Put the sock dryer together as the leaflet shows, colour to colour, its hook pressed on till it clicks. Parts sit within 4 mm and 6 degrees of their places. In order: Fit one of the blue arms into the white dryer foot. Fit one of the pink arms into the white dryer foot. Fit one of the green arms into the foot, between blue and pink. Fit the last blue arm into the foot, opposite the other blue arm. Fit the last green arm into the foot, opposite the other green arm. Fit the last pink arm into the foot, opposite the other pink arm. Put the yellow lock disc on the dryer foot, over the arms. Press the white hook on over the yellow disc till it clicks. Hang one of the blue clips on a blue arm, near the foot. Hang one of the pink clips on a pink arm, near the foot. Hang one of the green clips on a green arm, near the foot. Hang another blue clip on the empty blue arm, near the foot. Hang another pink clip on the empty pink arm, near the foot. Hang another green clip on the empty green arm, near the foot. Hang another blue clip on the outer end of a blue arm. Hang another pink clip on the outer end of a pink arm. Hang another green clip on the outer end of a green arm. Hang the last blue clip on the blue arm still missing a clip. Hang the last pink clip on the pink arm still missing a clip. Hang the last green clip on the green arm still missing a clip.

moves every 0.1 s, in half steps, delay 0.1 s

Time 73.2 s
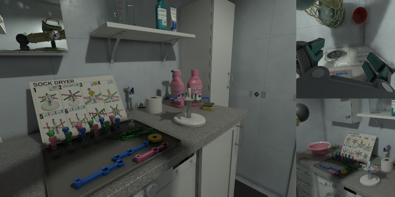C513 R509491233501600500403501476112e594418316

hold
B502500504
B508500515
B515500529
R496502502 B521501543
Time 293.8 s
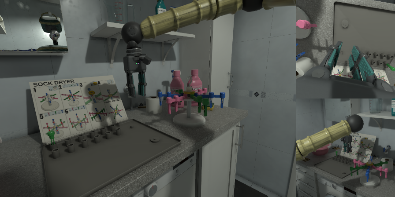C513 R479528398501600500412501452032e592442398

R379514464
R379516466
R379518466
R379520466500502502500
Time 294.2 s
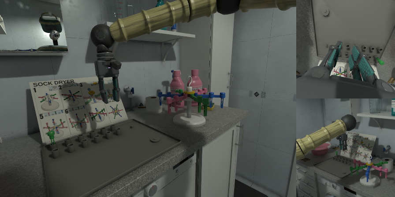C513 R452532391501600500412501453032e566447389

R379522466
R379524468
R381526468
R390530469502502504500
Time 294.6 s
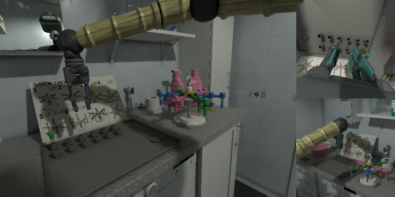C513 R426537384501600499411501454032e540457375

R398536472
R417538478
R442538485
R469532494
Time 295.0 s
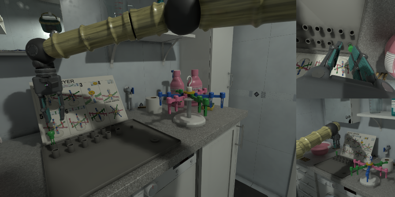C513 R405544378501600499411500454032e522469359

R488524499
R497514504
R500508502
R500504500
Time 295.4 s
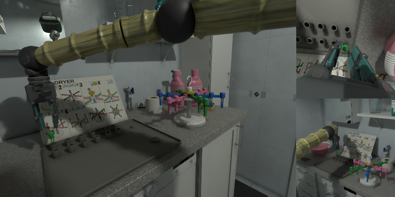C513 R402549377500600500411500454032e520472357

hold
hold
hold
hold
hold
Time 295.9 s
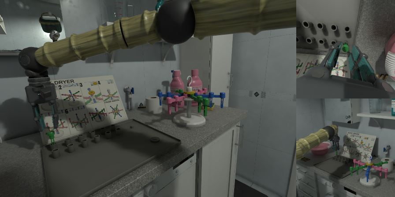C513 R402549377500600500411500454032e520473357

R502500500
hold
hold
hold
R500512500
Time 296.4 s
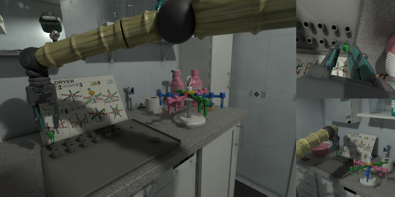C513 R403549378500600500411500454032e520472358

R502524500
R500530500
R500524502
R500516500
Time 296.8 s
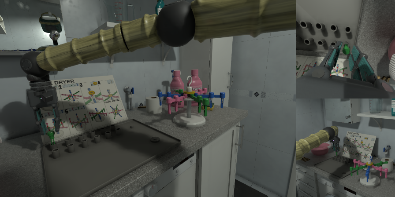C513 R403554378500600500411500454032e520476358

R500508500
R500504498
hold
hold
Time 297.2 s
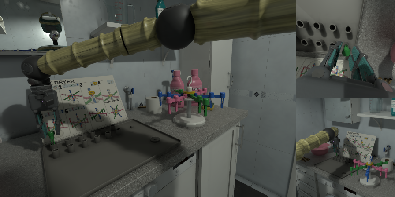C513 R403556378500600500411500454032e520476357

R500500500500500500468
hold
hold
hold
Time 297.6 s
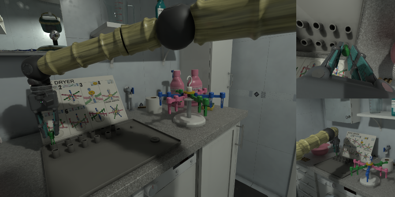C513 R403556378500600500411500454021e519477357

hold
hold
R500482500
R502462500
R506446501500502500500
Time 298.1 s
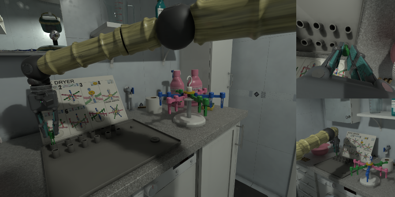C513 R403554378500600500411500454020e520474358

R515442504
R539450520500508498500
R564458533500516498500
R588460546498522500500e586436576
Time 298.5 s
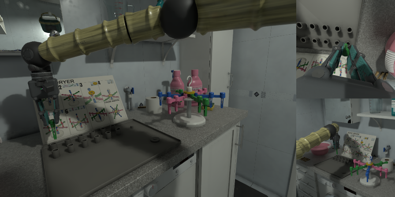C513 R408543380500600501409501459020e529464366

R603460554498528500500
R607462556498534500500
R607466556498536498500
R608468558498540498500
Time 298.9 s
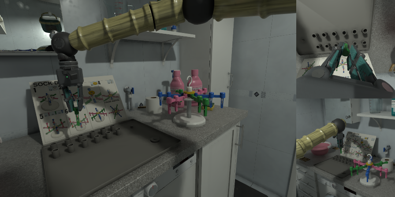C513 R431535391499600501402499480020e551451382

R608468558498544498500
R610468559498546500500
R610470559498546500500
R608470560498548498500
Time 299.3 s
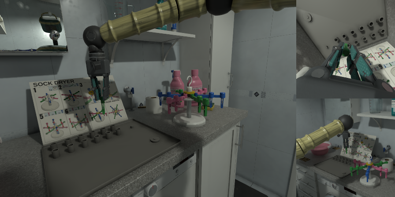C513 R454528404499600501401499513020e574443392

R606470564498552498500
R604472564500552498500e593468517
R606472564500552498500e592468513
R606472564500552498500
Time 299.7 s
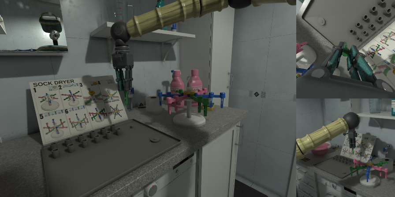C513 R477522417499600500413499549020e596436397

R605472566500552500500
R603474568500550500500
R603474570500550498500
R603474570500548498500
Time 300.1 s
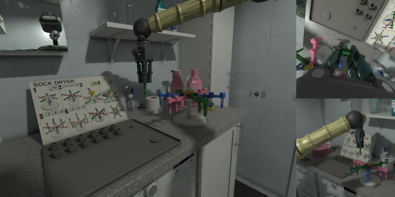C513 R501516432499600500438499578020e616433398

R599474571500546500500
R597478573500544500500
R596478577500542498500
R590482580500540498500
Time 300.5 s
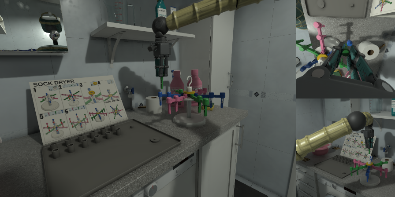C513 R523511448499600500468500595020e632433398

R586484578500536498500
R575490572502528498500
R562494565502522500500
R549500555502518500500
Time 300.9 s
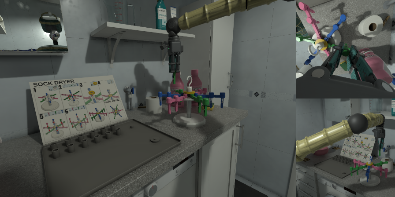C513 R541508465500600500493500600020e640435398

R536506544502512500500
R522510530500508498500
R512512517
R503510506
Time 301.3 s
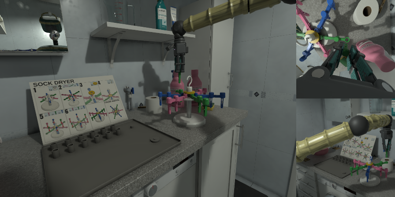C513 R548510474500600499502501600020e641437399

R500506500502500500500
hold
hold
hold
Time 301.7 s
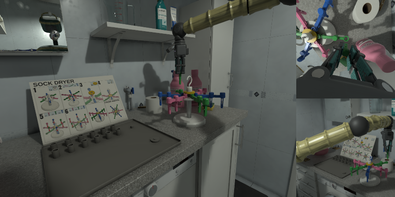C513 R548511474500600500502500600020e641437399

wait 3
R498498498
R498498496
hold
hold
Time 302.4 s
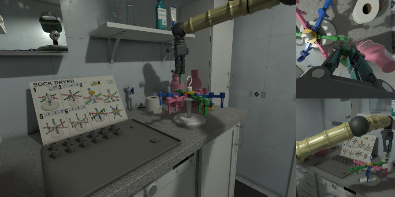C513 R548511474500600500502500600020e641437399

hold
R488504497
R477512495
R477522495500500498500
R483528496
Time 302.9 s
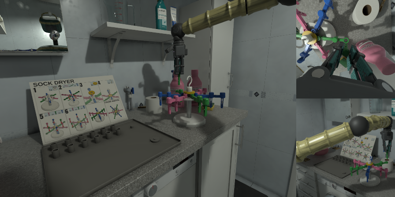C513 R545513473501600500502500600020e637438399

R494538497
R498546498
R500552498
R500554498
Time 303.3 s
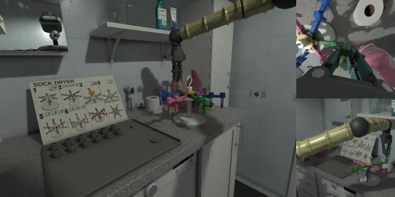C513 R544522473501600500502500600020e636442401

R500548498
R500540498
R502532498
R502520500
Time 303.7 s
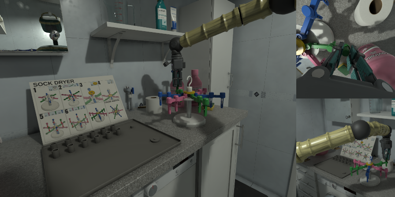C513 R544533473501600500502500600020e636445402

R502516498
R502512498
hold
hold
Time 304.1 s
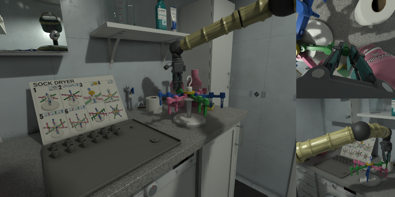C513 R544536474501600500502500600020e636446402

hold
R500498496500500500512
hold
hold
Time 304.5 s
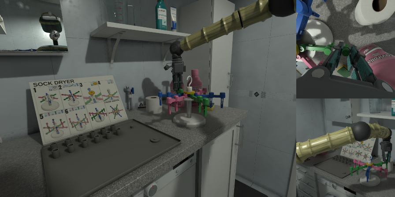C513 R544536473501600500502500600033e636446402

hold
R498490500
R498476498
R501456492
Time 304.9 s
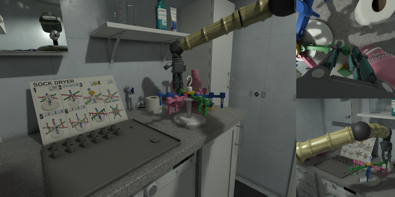C513 R544534473501600500502500600033e636445402

R504436483
R505418471500500500540
R507408459500500500540
R508408451500500500540
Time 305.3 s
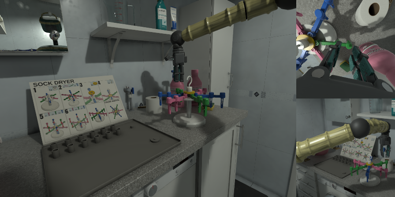C513 R546517468501600500502500600054e642438399

R508418451500500498540
R507434457498500498537
R506454463
R505478473
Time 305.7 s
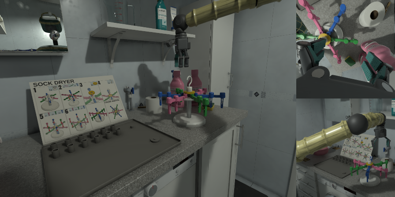C513 R547503458501600500502500600112e649432395

R504498483
R501506492
R500506496
hold
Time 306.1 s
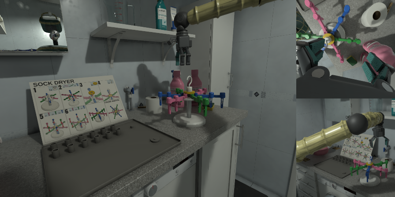C513 R548503456501600500502500600112e650432395

hold
R498500498
R498500498
hold
hold
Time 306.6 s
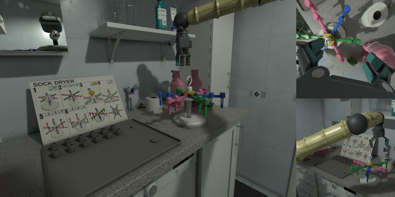C513 R548503456501600499502500600112e650432395

hold
hold
hold
hold
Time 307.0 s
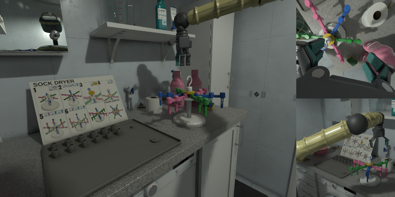C513 R548503456501600499502500600112e650432395

hold
hold
hold
hold
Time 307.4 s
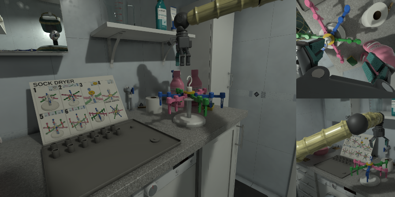C513 R548503456501600499502501600112e650432395

done
